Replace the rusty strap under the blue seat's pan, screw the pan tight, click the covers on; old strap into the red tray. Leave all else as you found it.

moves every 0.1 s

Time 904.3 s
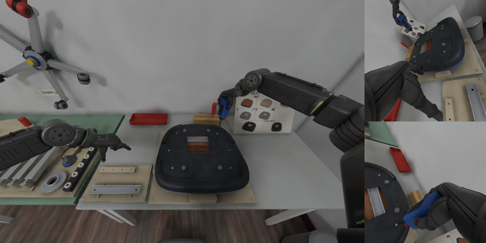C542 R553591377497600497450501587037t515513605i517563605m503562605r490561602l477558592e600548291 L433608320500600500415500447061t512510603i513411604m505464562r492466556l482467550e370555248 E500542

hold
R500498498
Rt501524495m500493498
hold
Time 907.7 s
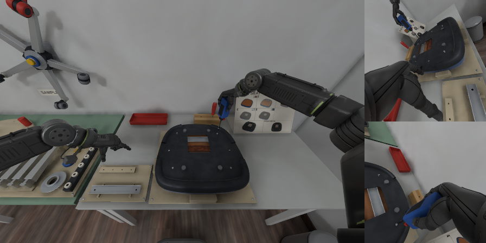C542 R553591376497600498450501587036t516513605i517563605m503562605r489560603l477558592e601548291 L433608320500600500415500447061t512510603i513411604m505464562r492466556l482467550e371555248 E500542

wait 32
Rm501492498r501495498
hold
hold
Rr500497499
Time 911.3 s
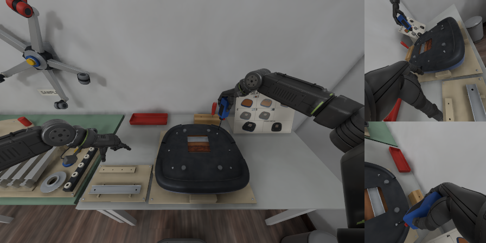C542 R553591376497600498450501587036t516513605i517563605m504561605r490560602l477558592e601548291 L433608320500600500415500447061t512510603i513411604m505464562r492466556l482467550e371555248 E500542

hold
hold
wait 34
R501506499
R501514500e498504502
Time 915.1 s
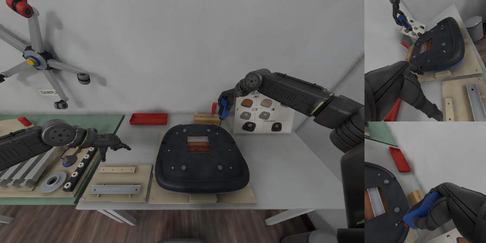C542 R553591377497600498450501587036t516513605i517563605m504562605r490560602l477558592e601549291 L433608320500600500415500447061t512510603i513411604m505464562r492466556l482467550e371555248 E500542

R501517500e498505502
R501516499e498504502
R501513498t501523494i499488498m500492497
R500510498
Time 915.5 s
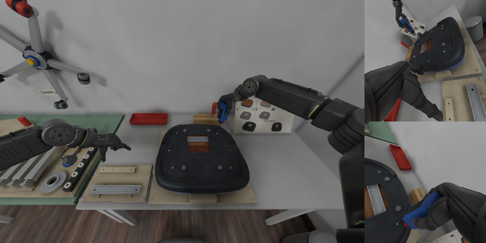C542 R553597377497600498450501587036t516513605i517563605m503562605r490560602l477558592e600550291 L433608320500600500415500447061t512510603i513411604m505464562r492466556l482467550e371555248 E500542

R500508499
R500508499
R501507499
R501507500t498523495
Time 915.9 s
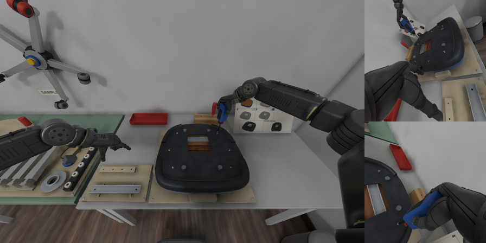C542 R553598378497600498450500587036t518514604i516563605m503561605r490559602l477558592e601551292 L433608320500600500415500447061t512510603i513411604m505464562r492466556l482467550e371555249 E500542

R501507500500498500500
R500507499500496500500
R501507497499493499500
R503507496499492499500
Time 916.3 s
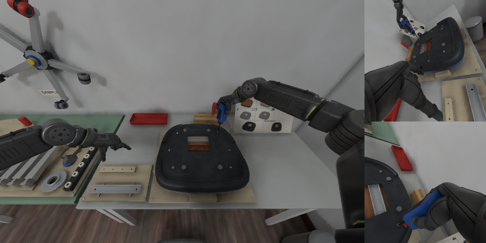C542 R553598378497600498447500585036t518514604i516563605m503561604r490559601l477558592e600551293 L433608321500600500415500447061t512510603i513411604m505464562r492466556l482467550e371555250 E500542

R504507497499491500500t496523495r501498500
R505507499500492500500
R503507500500494500500
hold
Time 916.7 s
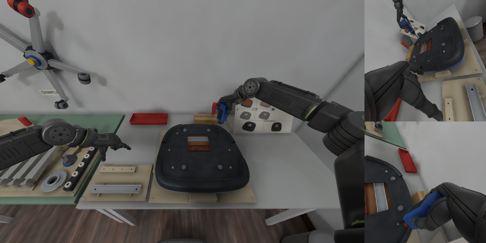C542 R553598377497600498440500580036t517513604i516563605m503561604r490560602l477558592e600553293 L433608321500600500415500447061t512510603i513411604m505464562r492466556l482467550e371555250 E500542

hold
hold
Rt496523495
R502508499
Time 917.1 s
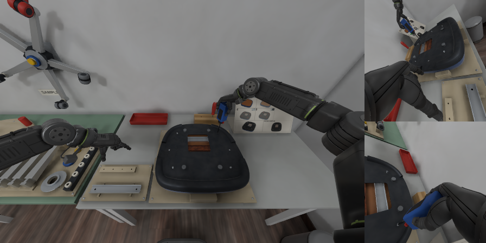C542 R553598378497600499439500579036t517513604i516563605m503561604r490560602l477558592e600553293 L433608321500600500415500447061t512510603i513411604m505464562r492466556l482467550e371555250 E500542

hold
hold
hold
hold
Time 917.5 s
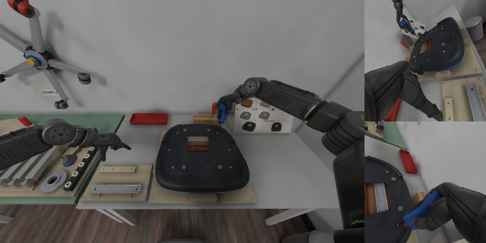C542 R553598378497600499439500579036t516513604i516563605m503561604r490560602l477558592e600553293 L433608321500600500415500447061t512510603i513411604m505464562r492466556l482467550e371555250 E500542

R502508499
Rt499523494i501488497m500494499r500498500
R502507499
hold
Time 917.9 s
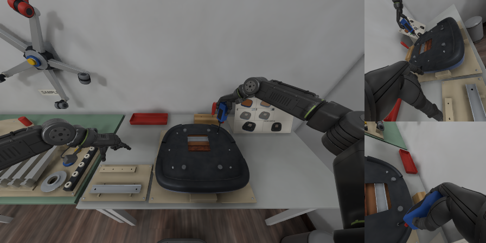C542 R553598378497600498439500579036t516513604i517563605m503561605r490560602l477558592e600553293 L433608321500600500415500447061t512510603i513411604m505464562r492466556l482467550e371555250 E500542

hold
R503507499
hold
hold
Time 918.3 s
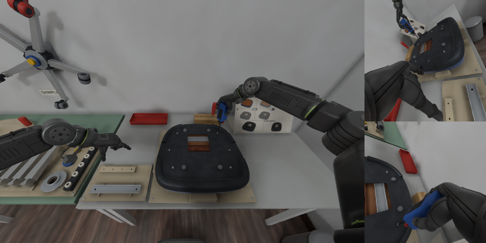C542 R553598378497600499439500579036t517514604i517563605m503561605r490560602l477558592e600553293 L433608321500600500415500447061t512510603i513411604m505464562r492466556l482467550e371555250 E500542

hold
R502506499
hold
hold
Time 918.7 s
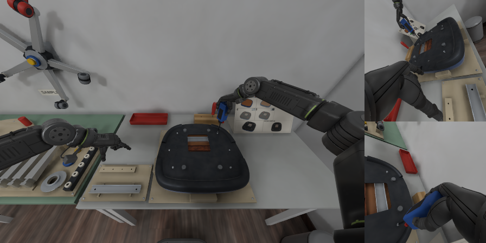C542 R553598378497600498439500579036t517514604i517563605m503562605r490560602l477558592e600553293 L433608321500600500415500447061t512510603i513411604m505464562r492466556l482467550e371555250 E500542

hold
hold
hold
R502505499
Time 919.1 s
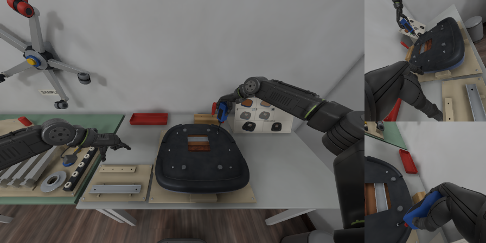C542 R553598378497600498439500579036t517514604i517563605m503562605r490560602l477558592e600553293 L433608321500600500415500447061t512510603i513411604m505464562r492466556l482467550e371555249 E500542

R502499499t498523495r500497499
R501490499
R499478499499501500500
R493468500500502500500
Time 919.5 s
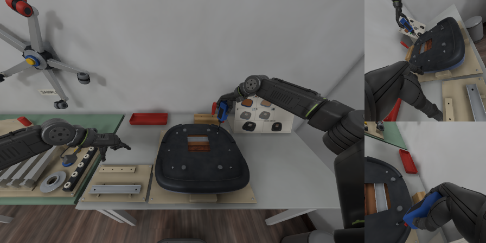C542 R553595377498600498439500579037t515513604i517563605m503562605r490561602l477558592e599551292 L433608320500600500415500447061t512510603i513411604m505464562r492466556l482467550e371555248 E500542

R477470504500507500500
R460480509500511499500e474483516
R448491514500515499500e463485523
R442496516500516499500t500523495i499488498m501492498e457486523
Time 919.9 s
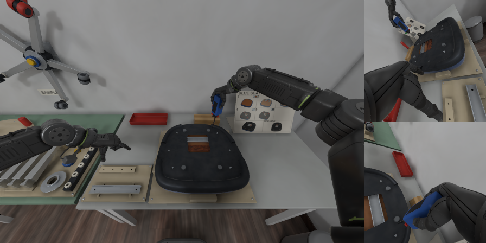C542 R542588380498600497448501585037t515513604i517563605m503562605r490561602l477558592e592546297 L433608320500600500415500447061t512510603i513411604m505464562r492466556l482467550e371555249 E500542

R441499517501517500500e452491524
R441499516501517500500e447491522
R442499516501517500500
R443498515501517500500
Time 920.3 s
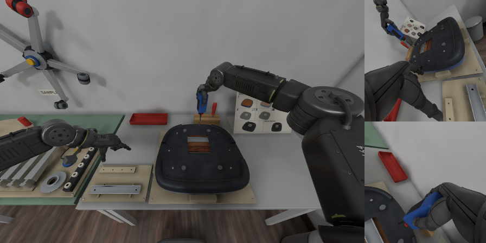C542 R522589386498600497466502594036t515513604i516563605m503562605r490561602l477558592e576543304 L433608320500600500415500447061t512510603i513411604m505464562r492466556l482467550e371555248 E500542

R450498513501515500500
R460499510501512500500
R477499505
R490499502501504500500
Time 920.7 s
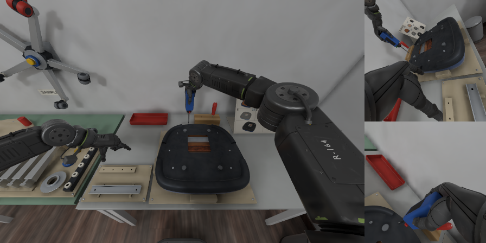C542 R508589391497600498480502598036t515513604i516563605m503562605r490561602l477558592e560543308 L433609320500600500415500447061t512510603i513411604m505464562r492466556l482467550e371555248 E500542

R499498499
hold
R501498498501500500500
hold
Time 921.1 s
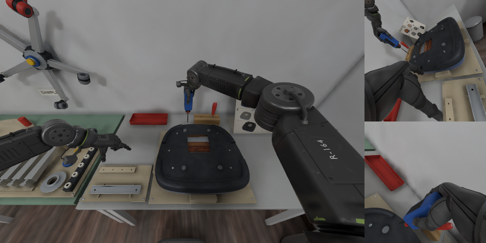C542 R507589391497600498482501598036t515513604i516563605m503562605r490561602l477558592e558543308 L433608320500600500415500447061t512510603i513411604m505464562r492466556l482467550e371555248 E500542

hold
hold
hold
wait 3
Rt501523495m500492497
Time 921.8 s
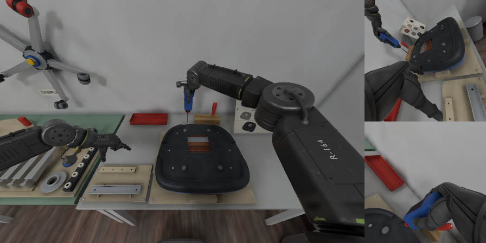C542 R507589391497600499482501598036t515513604i516563605m503562605r490561602l477558592e559543308 L433608320500600500415500447061t512510603i513411604m505464562r492466556l482467550e371555248 E500542

hold
hold
hold
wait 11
Rt498523495
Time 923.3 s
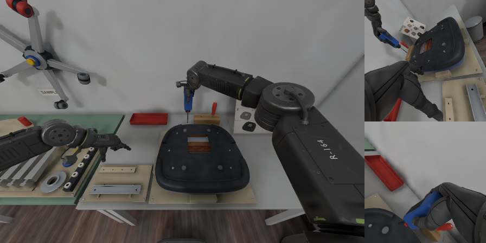C542 R507589391497600499482501598036t517513604i516563605m503561605r490560602l477558592e558543308 L433609320500600500415500447061t512510603i513411604m505464562r492466556l482467550e371555248 E500542

hold
hold
hold
hold
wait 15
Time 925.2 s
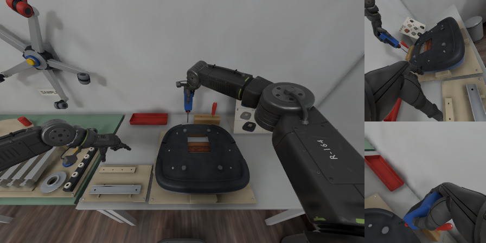C542 R507589391497600499482501598036t516513605i516563605m503561605r490560602l477558592e558543308 L433609320500600500415500447061t512510603i513411604m505464562r492466556l482467550e371555248 E500542

B501499500
B507495500
B518487500
B529478500
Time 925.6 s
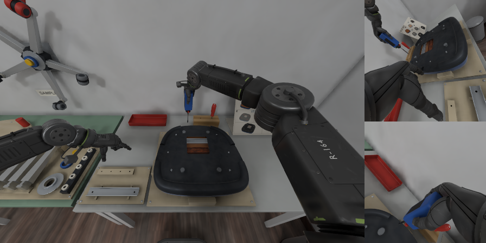C542 R507588392498600499482500598036t516513605i516563605m503561605r490560602l477558592e560544310 L434608321500600501415501447061t512510603i513411604m505464562r492466556l482467550e373555251 E500542

B538470500
B544466500
B546465500
B545466500
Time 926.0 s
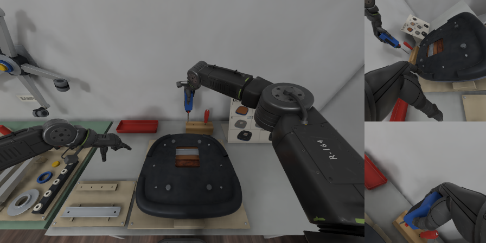C542 R507589391497600498482501598036t516513605i516563605m503561605r490560602l477558592e556543305 L433609320500600500415500447061t512510603i513411604m505464562r492466556l482467550e368555246 E500542

B540469500
B532475500
B522483500
B511492500
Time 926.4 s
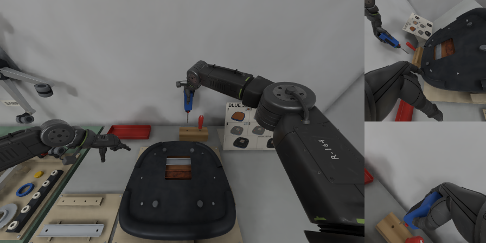C542 R506589390497600498482501598036t516513605i516563605m503561605r490560602l477558592e557543306 L432608319500600500415499447061t512510603i513411604m505464562r492466556l482467550e369555246 E500542

hold
hold
hold
hold
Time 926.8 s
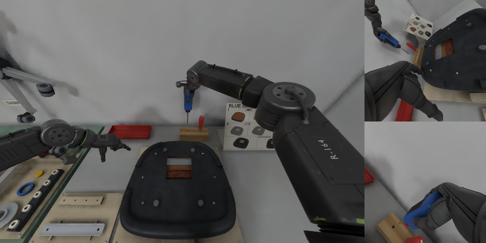C542 R507588391498600499481501598036t516513605i516563605m503561605r490560602l477558592e559543309 L433608320500600500415500447061t512510603i513411604m505464562r492466556l482467550e372555249 E500542

hold
hold
hold
hold
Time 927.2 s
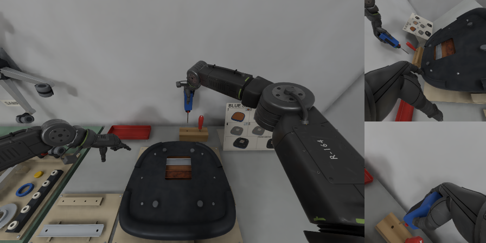C542 R507589391497600499482501598036t516513605i516563605m503561605r490560602l477558592e558543308 L433609320500600500415500447061t512510603i513411604m505464562r492466556l482467550e371555248 E500542

hold
hold
R502499499
hold
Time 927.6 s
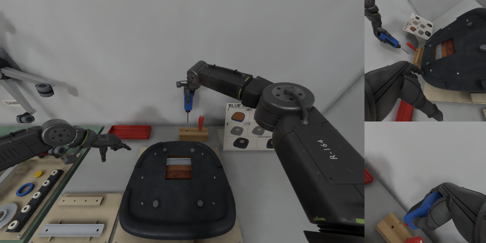C542 R507589391497600499482501598036t516513605i516563605m503561605r490560602l477558592e558543308 L433609320500600500415500447061t512510603i513411604m505464562r492466556l482467550e371555248 E500542

hold
hold
hold
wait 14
R501510497
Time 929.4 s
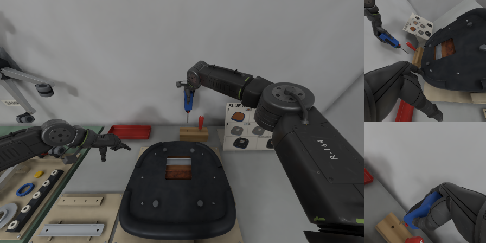C542 R507589391497600499482501598036t516513605i516563605m503561605r490560602l477558592e559543308 L433609320500600500415500447061t512510603i513411604m505464562r492466556l482467550e371555248 E500542

R502522496500499501500
R502533496
R503536496
R502532496500499500500
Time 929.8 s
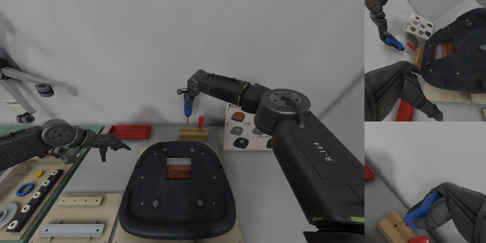C542 R507598391497600498481501598036t516513605i516563605m503561605r490560602l477558592e560548308 L433608320500600500415500447061t512510603i513411604m505464562r492466556l482467550e371555248 E500542

R502526497
R501521497
R501519498
R501522498
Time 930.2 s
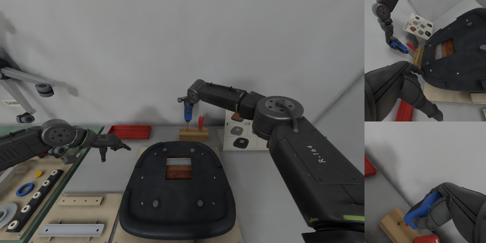C542 R507607390497600498480501598036t516513605i516563605m503561605r490560602l477558592e560553309 L433608320500600500415500447061t512510603i513411604m505464562r492466556l482467550e371555248 E500542

R501525498e495513500
R501528498e493513500
R501527498
R501523498
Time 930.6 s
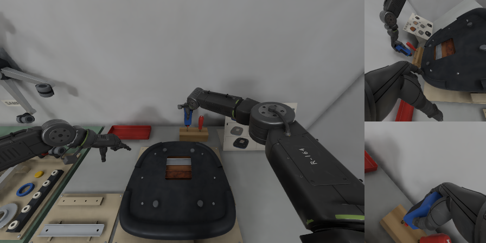C542 R507616390497600498480501598036t516513605i516563605m503561605r490560602l477558592e559558309 L433609320500600500415500447061t512510603i513411604m505464562r492466556l482467550e371555248 E500542

R502518498
R501510498
Rt500524494i500489498m501491497r501497500
R501500498
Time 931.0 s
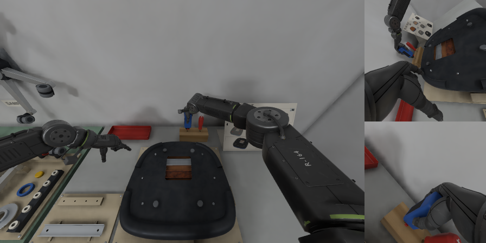C542 R507623390497600498480501598036t516513605i516563605m503561605r490560602l477558592e558561309 L433609320500600500415500447061t512510603i513411604m505464562r492466556l482467550e371555248 E500542

hold
hold
hold
hold
Rt499517497i500492499m500494498 L496501501499497498500
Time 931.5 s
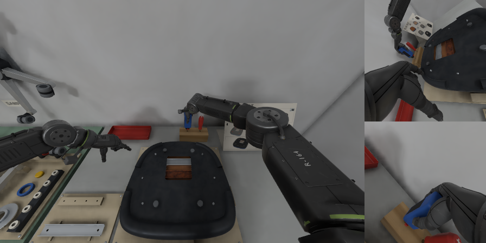C542 R507623390497600499480501598036t516513605i516563605m503561605r490560602l477558592e558561309 L433609320500600500415500447061t512510603i513411604m505464562r492466556l482467550e371555249 E500542

Rt500505500i500498500m500498500r500499500 L490502504498493497500
R501500499t500499500i500501500m500501500r500501500l500501500 L484503506497490495500
Rt500499500i500501500m500501500r500502500l500502500 L481503506497488494500
Rt500499500i500502500m500502500r500503500l500503500 L480503506497487494500
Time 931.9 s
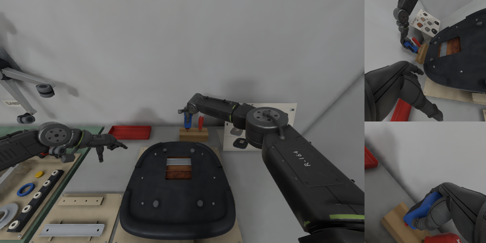C542 R507623391497600498480501598040t516511605i516565605m503563605r490562602l477559592e558561309 L428611322506600497422503438061t512510603i513411604m505464562r492466556l482467550e371556247 E500542

Rt500498500i500503500m500503500r500503500l500503500 L480504506497487494500
R501499498t499495500i500506500m500507500r500508500l500508500 L480504507497487494500
R501497498t498490499i501511500m500512500r500513500l500517499 L481504507497487494500
R501487498t497490499i501511500m500513500r500514500l500517498 L481503506496487494500
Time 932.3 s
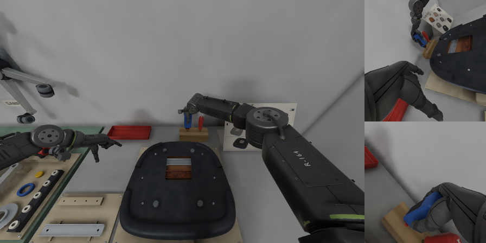C542 R507623390497600498480501598055t515504604i517573605m503572605r490572603l477573592e558561309 L421612325515599494433506426061t512510603i513411604m505464562r492466556l482467550e370556244 E500542

R501475498t497493500i501508500 L480504506496488494500
R501462499500500501500 L480504506497488494500
R501454497 L480504506497488495500
R499452490500501503500r499501500e511472499 L481503506497487495500
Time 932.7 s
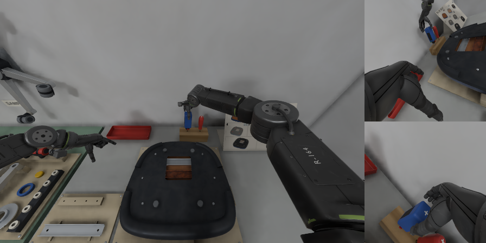C542 R507612390496600499480501598066t513499605i517578605m503579605r490579603l477578591e560556309 L415614327522597493443507418061t512510603i513411604m505464562r492466556l482467550e370556242 E500542

R496456480499501505500 L481503506497487494500
R492470464499503508500 L481504506497487494500
R487484451498504512500 L480504506497487494500
R484494443498505514500 L480504506496487494500
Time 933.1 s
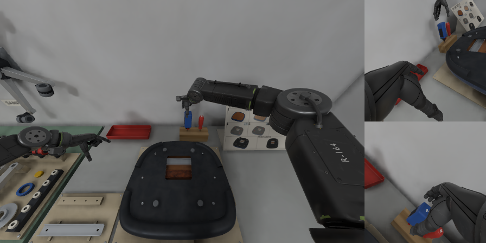C542 R503600378486599499484499599067t513499605i517578605m503579605r489579603l477578591e569546307 L407614330531595493459507409061t512510603i513411604m505464562r492466556l482467550e370557242 E500542

R484499440498505515500 L480504506496487494500
R483504440498505515500e528501491 L481504506497488494500
R483511440497505515500e522506493 L481504506497488494500
R484521443497505515500 L481504506497487494500
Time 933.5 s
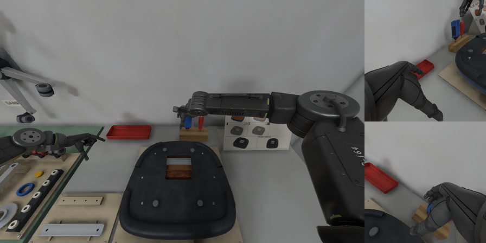C542 R496601359469595499490498600067t513499605i517578605m503579605r489579603l477578591e579546304 L400616332540592494473505404061t512510603i513411604m505464562r492466556l482467550e370557242 E500542

R485530447497504514500 L480504506497487495500
R486536450498504513500 L480504506497487495500
R487537453498504512500 L481504506496488494500
R488532458498503511500 L482504505497488494500
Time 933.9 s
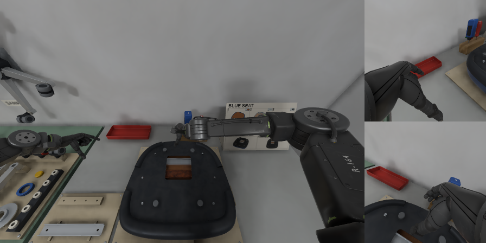C542 R491613342456590499496499600067t513499605i517578605m503579605r489579603l477578591e584557302 L393618335547588496488502401061t512510603i513411604m505464562r492466556l482467550e370557243 E500542

R491525467499502509500 L484503504497490495500
R495515479e500517498 L490502502498493497500
L496500501
R500502496
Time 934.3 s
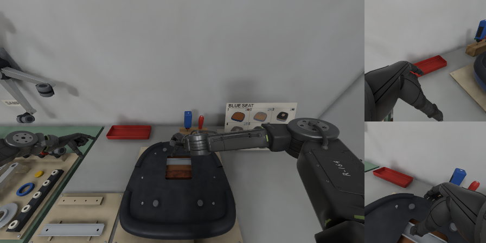C542 R488618336450587499497499600067t513499605i517578605m503579605r489579603l477578591e585564302 L390619336551586498496500400061t512510603i513411604m505464562r492466556l482467550e370557244 E500542

hold
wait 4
R502500500 L502499499
hold
hold
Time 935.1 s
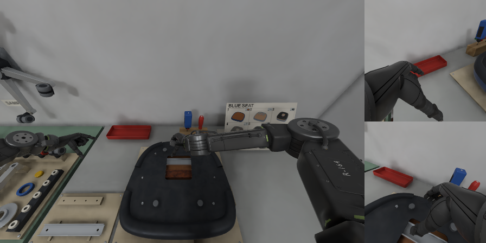C542 R489618336450587499497499600067t513499605i517578605m503579605r489579603l477578591e585564301 L390618336550586498496500400061t512510603i513411604m505464562r492466556l482467550e370557244 E500542

hold
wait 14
Rt500499500i500502500m500495500r500499500
Rt500496500i498505500m501479493r500485497l500495501
Rt500493499i496508499m501465478r501463484l503473499
